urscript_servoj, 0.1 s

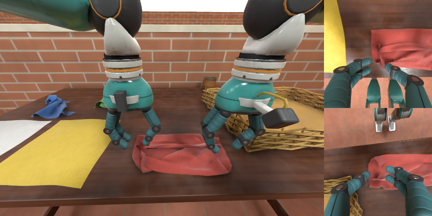R joints 81 57 -79 119 81 -79 -8, 376 -144 73, 1 0 -100, 3 100 0, 34, tips 0 -26 146, 12 25 147, -12 25 147. L joints 89 44 -84 110 -97 77 -7, 388 62 72, 0 0 -100, -4 -100 0, 30, tips 0 24 146, 12 -23 147, -12 -23 147. Torso joints 479. Base. Head 0 29. Camera 199 0 260, 88 0 -48, 0 -100 0
servoj([1.4127, 0.9979, -1.3768, 2.0817, 1.4061, -1.3860, -0.1410]) # right
rq_move(187) # right
set_thumb([0.000, -0.026, 0.146]) # right
set_index([0.012, 0.025, 0.147]) # right
set_middle([-0.012, 0.025, 0.147]) # right
servoj([1.5508, 0.7596, -1.4689, 1.9196, -1.6861, 1.3474, -0.1158]) # left
rq_move(194) # left
set_thumb([0.000, 0.024, 0.146]) # left
set_index([0.012, -0.023, 0.147]) # left
set_middle([-0.012, -0.023, 0.147]) # left
set_torso([0.479])
set_base([0.000, 0.000, 0.0000])
set_head([0.0006, 0.5002])

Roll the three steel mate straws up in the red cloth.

servoj([1.3886, 0.9763, -1.3936, 2.0918, 1.3657, -1.3741, -0.1062]) # right
rq_move(199) # right
set_thumb([0.000, -0.023, 0.145]) # right
set_index([0.012, 0.022, 0.146]) # right
set_middle([-0.012, 0.022, 0.146]) # right
servoj([1.5312, 0.7287, -1.4828, 1.8886, -1.7129, 1.3327, -0.1164]) # left
rq_move(205) # left
set_thumb([0.000, 0.021, 0.145]) # left
set_index([0.012, -0.022, 0.146]) # left
set_middle([-0.012, -0.022, 0.146]) # left
set_base([0.000, 0.000, -0.0001])
